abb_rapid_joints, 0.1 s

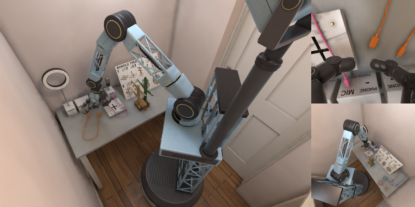R joints 20 50 6 107 -14 22 -34, 682 -174 867, 4 -3 -100, 85 52 2, 25, tips 0 -26 157, 30 119 162, 0 23 160, -30 123 158. Torso joints 618. Camera 182 620 1902, 6 -66 -74, -98 -16 7
MoveAbsJ [19.7,49.8,5.7,106.6,-14.3,21.7,-34.2], vmax, fine, tool0;
g_MoveTo 25.2;
Set_thumb [0.0,-25.8,157.3];
Set_index [30.3,118.6,162.4];
Set_middle [0.0,22.7,160.0];
Set_ring [-30.3,123.2,158.1];
Set_torso [617.8];

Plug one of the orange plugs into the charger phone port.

MoveAbsJ [14.7,50.5,3.2,105.8,-9.4,21.9,-24.9], vmax, fine, tool0;
g_MoveTo 24.9;
Set_thumb [0.0,-26.1,158.2];
Set_index [30.3,123.5,158.5];
Set_middle [0.0,23.0,159.3];
Set_ring [-30.3,123.8,157.6];
